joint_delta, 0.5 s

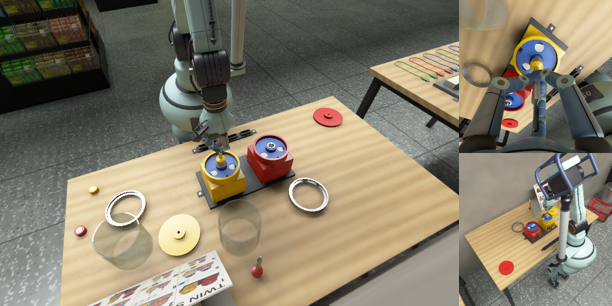R joints 8 9 127 3 36 167, 357 -46 220, 1 1 -100, -100 -6 -1, 7, tips 0 -10 145, 11 -6 143, 1 12 143. Torso joints 291. Base. Camera 793 -185 718, -61 24 -76, 39 92 -3

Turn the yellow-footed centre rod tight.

R498497500491506509520t500489501i510514503m483499503 B500500500
